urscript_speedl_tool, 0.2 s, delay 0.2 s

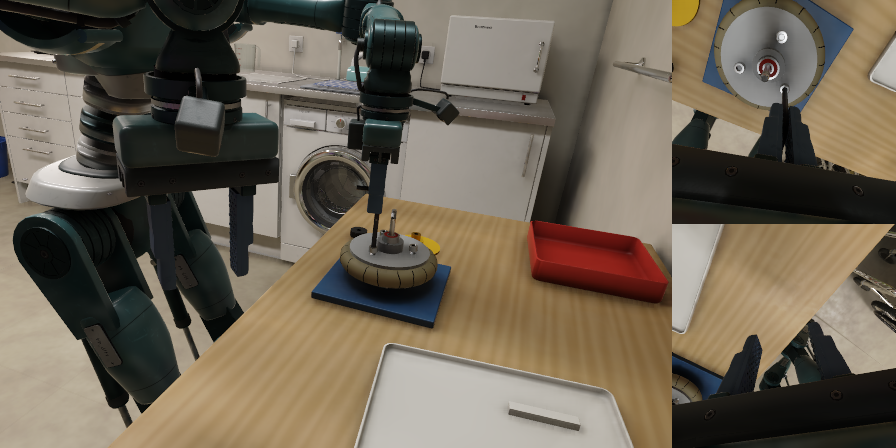R -97 189 349, 0 100 0, -87 -1 -49, 49. L 70 226 630, 0 100 -1, -11 -1 -99, 5. Base. Camera 371, 2 38 92, 100 -6 0

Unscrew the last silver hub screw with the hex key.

speedl(in_tool([0.000, 0.000, 0.000, 0.00, 0.00, 0.00]), a=5) # right
rq_move(142) # right
speedl(in_tool([0.001, 0.007, 0.000, 0.00, -0.01, -2.08]), a=5) # left
rq_move(255) # left
set_base([0.000, 0.000, 0.00])
